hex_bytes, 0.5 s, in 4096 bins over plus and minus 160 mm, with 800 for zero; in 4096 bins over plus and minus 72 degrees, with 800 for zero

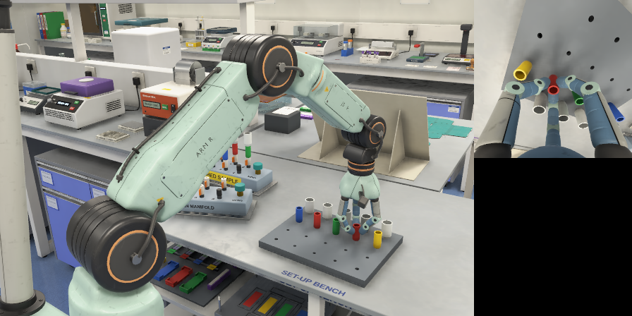R 269 580 984, 0 100 1, -77 0 63, 12, tips 0 -13 146, 13 7 146, -12 8 145. Base. Camera 635, -1 37 93, 100 4 0

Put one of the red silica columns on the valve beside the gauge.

8218A65798007FF7F2FF78007F880D8008008008047FD80E800800800
